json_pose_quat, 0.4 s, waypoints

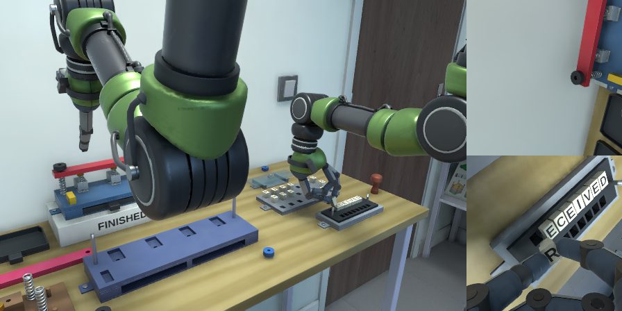R 408 -303 61, -30 -46 -84, -39 -74 54, 0, tips 0 -5 144, 12 18 147, -12 -21 98. L 636 221 302, 83 0 -55, -55 0 -83, 126, tips 0 75 145, 12 -74 147, -12 -74 147. Base. Camera -135 384 471, 77 -55 -34, -58 -82 2
{"right": {"position": [0.408, -0.303, 0.061], "rotation": [0.269, 0.929, -0.237, -0.093], "gripper": 0.000, "thumb": [0.000, -0.005, 0.144], "index": [0.012, 0.018, 0.147], "middle": [-0.012, -0.021, 0.098]}, "left": {"position": [0.636, 0.221, 0.302], "rotation": [0.336, -0.622, 0.623, -0.334], "gripper": 0.126, "thumb": [0.000, 0.075, 0.145], "index": [0.012, -0.074, 0.147], "middle": [-0.012, -0.074, 0.147]}, "base": [0.000, 0.000, 0.000]}

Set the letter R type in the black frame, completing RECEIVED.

{"right": {"position": [0.408, -0.305, 0.060], "rotation": [0.268, 0.929, -0.236, -0.093], "thumb": [0.000, 0.000, 0.142], "index": [0.012, 0.009, 0.144], "middle": [-0.012, -0.022, 0.098]}}
